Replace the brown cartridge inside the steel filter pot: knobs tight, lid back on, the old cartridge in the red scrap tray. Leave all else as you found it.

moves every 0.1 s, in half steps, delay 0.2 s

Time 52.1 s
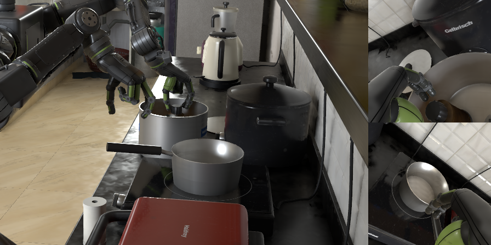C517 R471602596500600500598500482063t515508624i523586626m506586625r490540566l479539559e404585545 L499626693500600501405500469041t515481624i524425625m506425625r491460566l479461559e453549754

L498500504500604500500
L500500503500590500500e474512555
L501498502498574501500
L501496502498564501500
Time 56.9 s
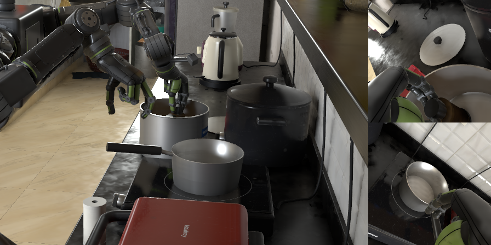C517 R471601596500600500598500482063t515508624i523586626m506586625r490540566l479539559e404585545 L499627693501600500467500406021t514473624i524435626m506437625r490457556l478458551e460561739

L497496502498420501500
L497496502498446501500
L497498502498460501500e505530486
L497498502500462503500e501520482
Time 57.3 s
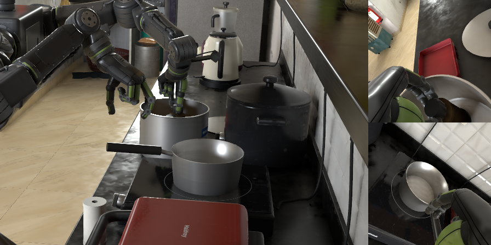C517 R471602595500600500598500482063t515508624i523586626m506586625r490540566l479539559e404586546 L499626693501600500530500405022t515473624i524435626m506437625r490457556l478458551e460560725

L495498504500464503500e496492471
L494498502500462503500e485462454
L495494504498456501500e479452438
L497490502498456501500e476466435
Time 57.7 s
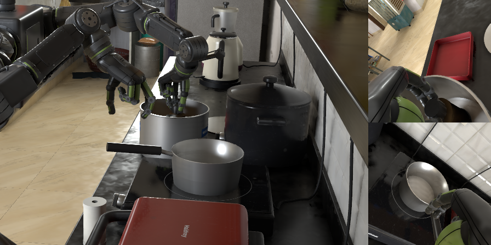C517 R471602596500600500598500482063t515508624i523586626m506586625r490540566l479539559e404586546 L499626693500600501555500416022t515473624i524435626m506438624r490457556l478458551e460562722

L497490502497472500500e489486458
hold
hold
Lt503479494i498513496m500506498
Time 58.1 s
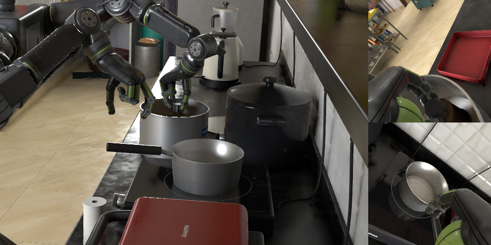C517 R471602596500600500598500482063t515508624i523586626m506586625r490540566l479539559e404586546 L499625693501600501574500433022t515473624i524435626m506438624r490457556l478458551e456554711

L496496501500504503500
L496484501501514502500
L496470501500528500500e497482510
L496452501498546501500e495468524
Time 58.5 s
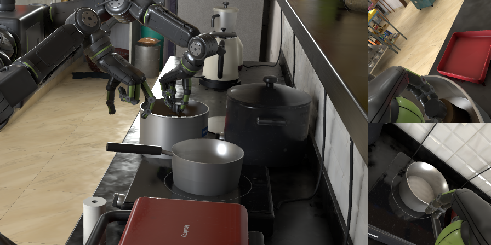C517 R471602596500600500598500482063t515508624i523586626m506586625r490540566l479539559e404586546 L499625693500600501572500431022t515473624i524435626m506438625r490457556l478458551e456554711

L494442509498560501500t503481494i498512496e496460538
L494442532500566500500t503479494i498513496m500507497e492452566
R499498506 L493452560500566500500e491456594
R503498520500498500500 L493470588500556500500e486460608
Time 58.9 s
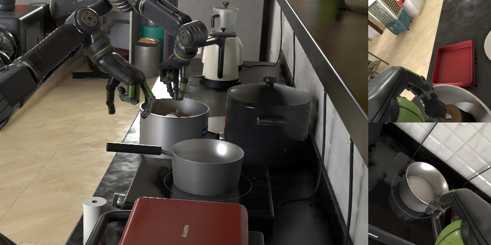C517 R471602596500600500598500482063t515508624i523586626m506586625r490540566l479539559e404585546 L498615694500600500543500410022t515473624i524435626m506438625r490457556l478458551e454547716

R508502541500496500500 L492488606500544500500e478464607
R517504565500494500500 L491496612501538502500
R521508584500494500500e584514539 L491498612501538502500
R525508596500492500500e585488543 L490496610500538500500
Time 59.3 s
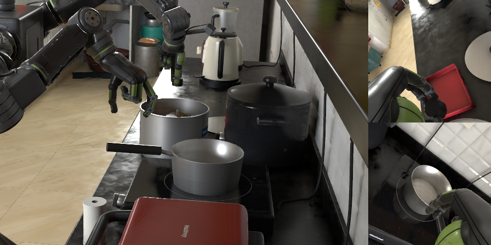C517 R473602601500600500599500483063t515508624i523586626m506586625r490540566l479539559e409588547 L497610713500600500505500400021t515473624i524435626m506438625r490457556l478458551e451538738

R525508604500490500500e583474547 L489496611500538500500e454500615
R527506605499490498500e581472554 L487496610502538499500e450522620
R527508605499490498500e577472559 L489496611502538499500e445540619
R525508604500492500500e574478565 L490496610500538500500e435554619
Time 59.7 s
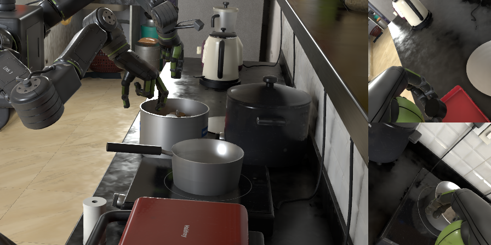C517 R479604622500600500599500490063t515508624i523586626m506586625r490540566l479539559e427587557 L496609737500600500476500403021t515473624i524435626m506438625r490457556l478458551e442535762

R525508604502492499500 L490496610500538500500e426562611
R525510604502490499500e562486576 L490498610503538500500e419570601
R526510601502490499500e554478575 L489496608503540500500
R527508600502490499500 L489496608500540500500e411570572
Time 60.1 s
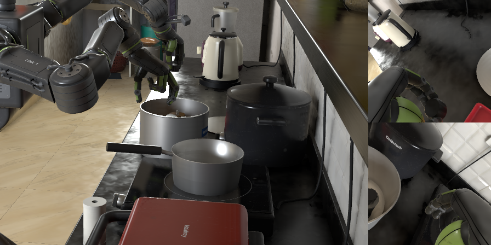C517 R485607647500600500600500497063t515508624i523586626m506586625r490540566l479539559e447582575 L494609763500600500447500415021t515473624i524435626m506437625r490457556l478458551e423549793

R526508601500490500500 L489494608500538500500
R526508601500490500500 L489496608502538499500
R527508602502490499500 L491494607502540499500
R526510598502490499500 L489496606503540500500t502479494
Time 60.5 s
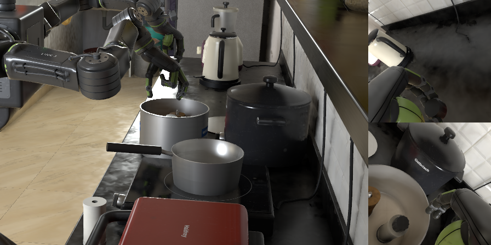C517 R492609669500600499600500505063t515508624i523586626m506586625r490540566l479539559e457580594 L492609787500600500425500434021t515473624i524435626m506437625r490457556l478458551e404563806

R525514594502492499500 L489494606502538499500
R519530578502494499500 L491494597500536500500
R513544558502494499500 L491494584500532500500
R508544527e500534527 L493496560502524499500
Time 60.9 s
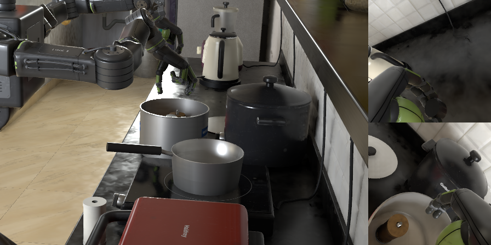C517 R497613690500600499599500511063t515508624i523586626m506586625r490540566l479539559e461580612 L491608810500600499409500458021t514472624i524435626m506437625r490457556l478458551e393571810

R504534505e499528508 L495496536502516499500
R499518496 L496496515
hold
Lt502486497i498510497m500504499
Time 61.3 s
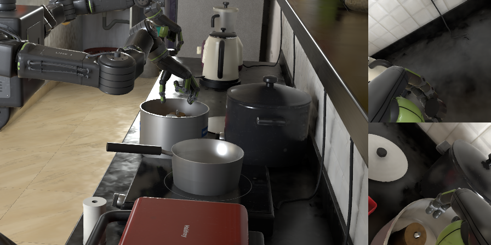C517 R499621694500600500599500512063t515508624i523586626m506586625r490540566l479539559e461584615 L490608820500600499405500470021t514472624i524435626m506437625r490457556l478458551e391572810

hold
Lt502486496
hold
R498498497 L496496495
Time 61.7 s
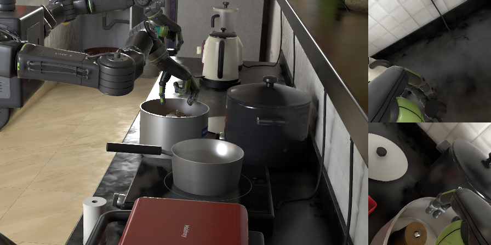C517 R498621694500600500599500512063t515508624i523586626m506586625r490540566l479539559e461585614 L490608820500600500405500470022t514473624i524435626m506437625r490457556l478458551e391573810

R498498494
L496496495
hold
L498496497
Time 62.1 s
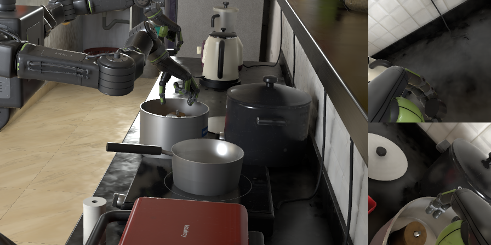C517 R498621693500600500599500512063t515508624i523586626m506586625r490540566l479539559e461585614 L490608819500600500405500470022t514473624i524435626m506437625r490457556l478458551e391573810

Rt500502500m500499500
R499506498t500506500i500496500m500495500
R502520499
R503534500t500505500i500496500m500495500
R503540500t500504500i500496500m500495500
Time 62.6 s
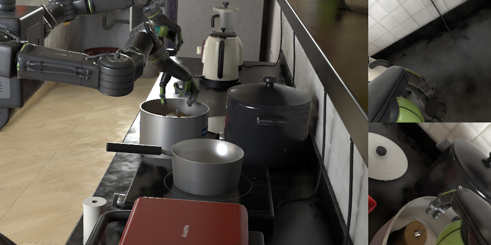C517 R499622693500600500599500512057t515511624i523584626m506583625r490540566l479539559e461585614 L490608819500600500405500470022t514473624i524435626m506437625r490457556l478458551e391573810

R503538500t500504500i500496500m500495500
R502532499t500503500i500495500m500495500
R499520498t500499500i500495500m500495500
Ri500494500m500495500
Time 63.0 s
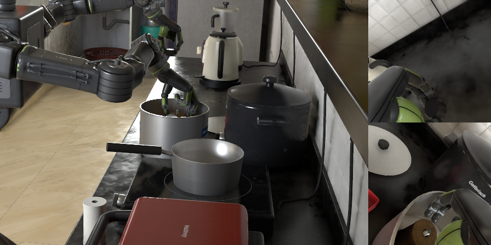C517 R500631694500600500599500512047t515516625i523579626m506577625r490540566l479539559e461589614 L490608819500600500405500470022t514473624i524435626m506437625r490457556l478458551e391573810

Ri500494500m500495500
Ri500494500m500501500
Rt500502500i500499500m500499500
Rt500511499i500496499m500496499r500500499l500500499
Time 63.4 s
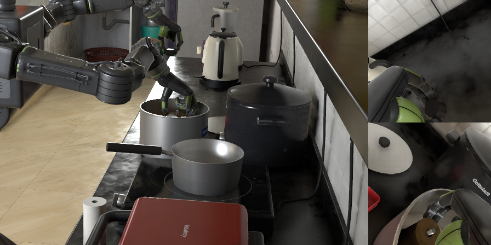C517 R500633694500600500599500512043t515514625i523572626m506573625r490540566l479539559e460590614 L490608819500600500405500470022t514473624i524435626m506437625r490457556l478458551e391573810

Rt501519497i499492498m500491498r500500497l500500497
Rt501523496i499489497m500489497
Rt501517497i499491498m500491497r500500497l501501497
R498488497t501514498i499492499m500493498r500500497
R498470497r500500497l501501498
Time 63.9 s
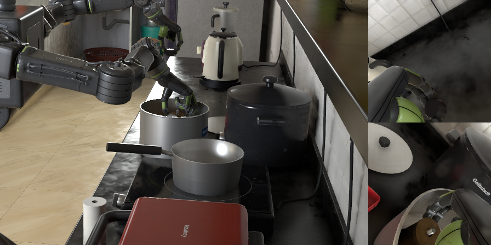C517 R500633694500600500599500512040t515517624i524571626m506573625r490540563l479539557e460590614 L490608819500600500405500470022t514473624i524435626m506437625r490457556l478458551e391573810

R499446498t501516497i499492498m500492498r500500497l500500498
R497428500t501518496i499491497m500491497r500500497l500500498
R496418498t501521496i499490497m500490497l500500498
R496418498r500501498l500501498e503464508
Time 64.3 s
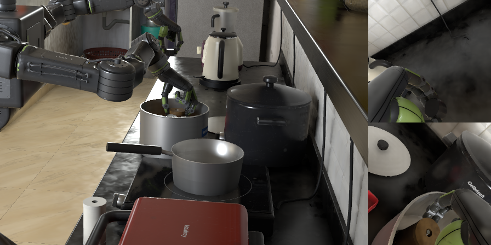C517 R500627693500600500599500512040t516516624i524571626m506572625r490540560l479540554e461587614 L490608819500600500405500470022t514473624i524435626m506437625r490457556l478458551e391573810

R499418498t501521496
R499420498
R497416502500498500500r499501499l500501499
R494418509500494500500
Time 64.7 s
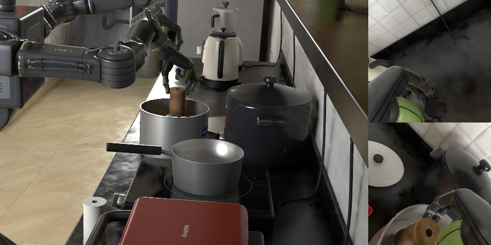C517 R500611694500600500599500512040t516517624i524571625m507572625r491541557l479541552e462579615 L490608819500600500405500470022t514473624i524435626m506437625r490457556l478458551e391573810

R489432536500482500500
R483458570502468499500r500502499
R479480596502456499500
R477490605500452500500e493478568
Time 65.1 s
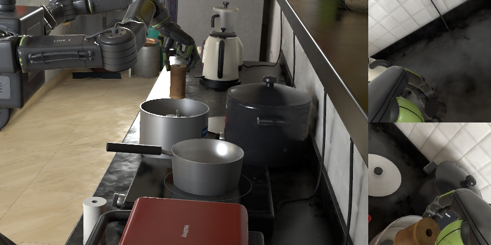C517 R498594699500600500598500522040t516517624i524571625m507572625r490541556l478542551e461568622 L490608819500600500405500470022t514473624i524435626m506437625r490457556l478458551e391573810

R475496606500452500500e487458565
R475498606502452499500e481450567
R478514597502454499500e479468566
R481538587502458499500e481490562
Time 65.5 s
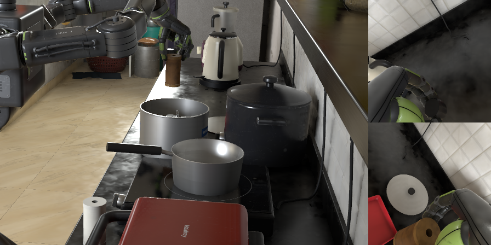C517 R494593719499600499587501550040t516517624i524571625m507572625r490543556l478542551e460563633 L490608819500600500405500470022t514473624i524435626m506437625r490457556l478458551e391572810

R487568560502472499500e492524546 Lm500505498
R493592528502486499500e503546520
R499604506e507556502
R499600498e506564498
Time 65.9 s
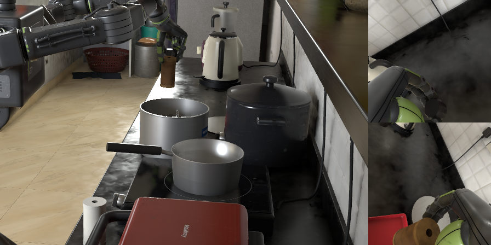C517 R491601738500600499569501573040t516517624i524571625m507572625r490543556l478542551e457561645 L490608819500600500405500470022t514473624i524435626m506437625r490457556l478458551e391573810

R498580497e504554505
R496554498
R496528498502500499500
R496508498
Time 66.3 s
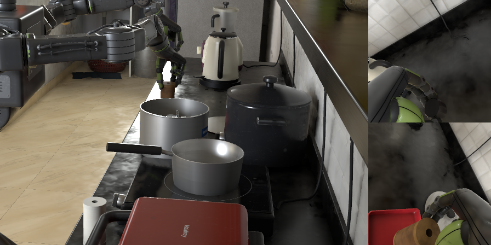C517 R491622739500600499567500574040t516517624i524571625m507572625r490543556l478542551e458573645 L490608819500600500405500470022t514473624i524435626m506437625r490457556l478458551e391573810

hold
hold
R500508497
R502522496
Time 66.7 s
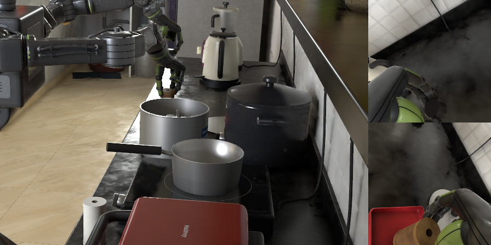C517 R491626739500600500567500574040t516517624i524571625m507572625r490543556l478542551e458575645 L490608819500600500405500470022t514473624i524435626m506437625r490457556l478458551e391573810

R502530496
R502530496
R499522496
R498512497
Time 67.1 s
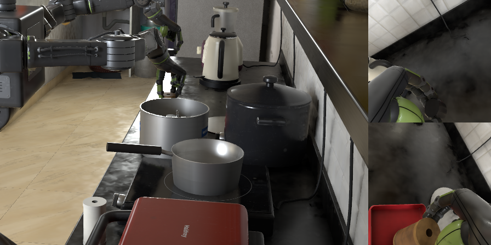C517 R491630739500600500567500574040t516517624i524571625m507572625r490543556l478542551e458577645 L490608819500600500405500470022t514473624i524435626m506437625r490457556l478458551e391573810

R498504497
hold
hold
hold
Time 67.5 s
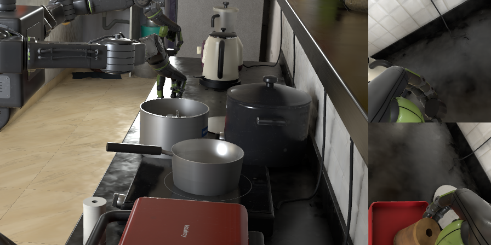C517 R492634739500600500567500574040t516517624i524571625m507572625r490543556l478542551e458579645 L490608819500600500405500470022t514473624i524435626m506437625r490457556l478458551e391573810

Rt501511498i499495499m500495498
R499500498t499500500i500499500m500499500
Rt500498500i500502500m500502500
R498500497t500496500i500504500m500504500
Rt500491500i500513500m500512500r500499502l500499501
Rt500491500i499515500m500513500r500497503l501497503
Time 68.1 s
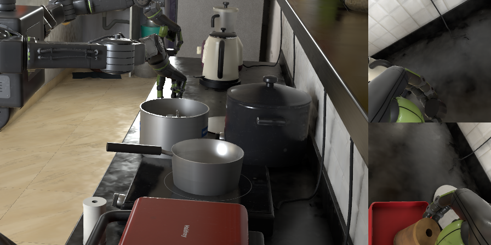C517 R492634739500600500567500574043t516515624i524572625m507573625r490543556l478542551e458580645 L490608819500600500405500470022t514473624i524435626m506437625r490457556l478458551e391573810

Rt499496500i500510500m500508500r500498506l500499504
Ri500503500r500499504l500499503
Ri500499500l500499505
Rr500500502
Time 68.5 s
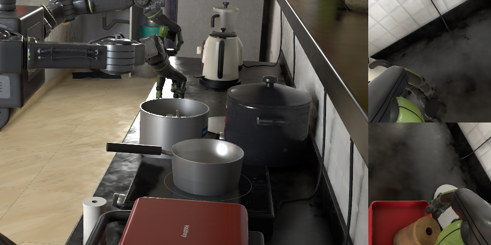C517 R492635739500600500567500574065t515506624i524587625m507586625r490540559l478540554e458580645 L490608819500600500405500470022t514473624i524435626m506437625r490457556l478458551e391573810

R499488498l501500504
R498470497r500500502l501500502
R497444492r500500502
R496418485500504500500r500500502
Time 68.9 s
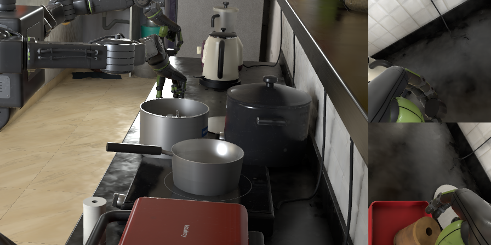C517 R492633739500600500567500574064t515507624i524586625m507586625r490540563l479539559e458578645 L490608819500600500405500470022t514473624i524435626m506437625r490457556l478458551e391573810

R491410464500508500500r500500502
R485422431500516500500
R483444405500522500500
R483466390500524500500
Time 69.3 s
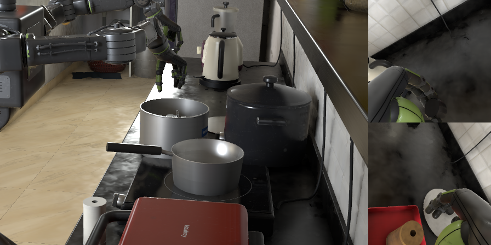C517 R491619735501600500569500572064t515507624i524586625m507586625r490540565l479539560e459571641 L490608819500600500405500470022t514473624i524435626m506437625r490457556l478458551e391573810

R480480387500526503500
R480486387500526503500
R480486387498526501500
R480486387498526501500
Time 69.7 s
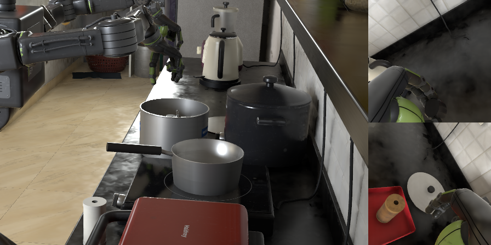C517 R488611714501600501581499559064t515507624i524586625m507586625r490540566l479539560e461563621 L490608819500600500405500470022t514473624i524435626m506437625r490457556l478458551e391573810

R481486384498528501500
R482488386498528501500
R482488386498526501500
R481488384498526501500
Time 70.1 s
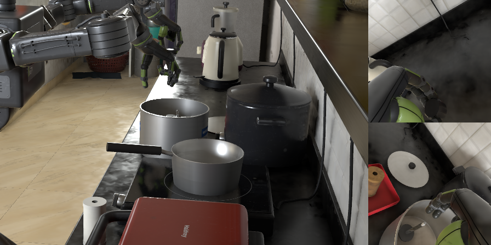C517 R484608690501600501591499542064t515507624i524586625m507586625r490540566l479539560e457560601 L490608819500600500405500470022t514473624i524435626m506437625r490457556l478458551e391573810

R481488384500526500500
R480490387500526500500
R479492386498528501500
R479492386498528501500
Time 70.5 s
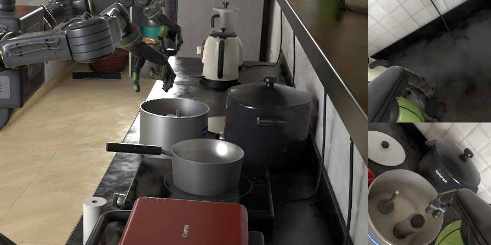C517 R480605666501600501597499524064t515507624i524586625m507586625r490540566l479539560e449559582 L490608819500600500405500470022t514473624i524435626m506437625r490457556l478458551e391573810

R482492386498526501500
R482492386500526503500
R481494384500526503500
R480494387498526501500
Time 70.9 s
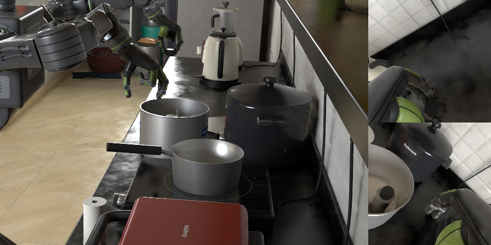C517 R476604642501600500600499504064t515507624i524586625m507586625r490540566l479539560e436561565 L490608819500600500405500470022t514473624i524435626m506437625r490457556l478458551e391573810

R480494387498528501500
R480494387500528500500
R480496387500526500500
R480498387498526501500
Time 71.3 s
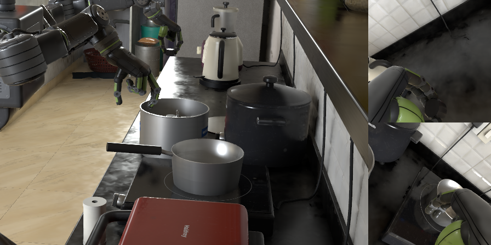C517 R473603618500600500599500484064t515507624i524586625m507586625r490540566l479539560e418565551 L490608819500600500405500470022t514473624i524435626m506437625r490457556l478458551e391573810

R480500387498526501500 Lt503486497i499510497
R480502387499526498500
R482508386499526498500
R482514386498526501500
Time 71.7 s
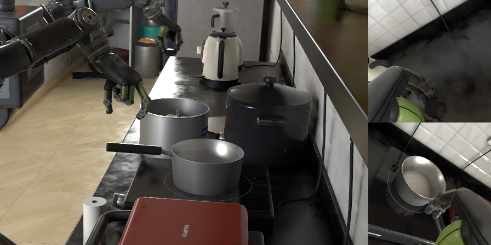C517 R469602594500600501594500466064t515507624i524586625m507586625r490540566l479539560e398572544 L490608819500600500405500470022t514473624i524435626m506437625r490457556l478458551e391573810

R481518389498526501500
R481522389500526500500
R481526389500528500500e442522503 Le500498500
R481530389500528500500
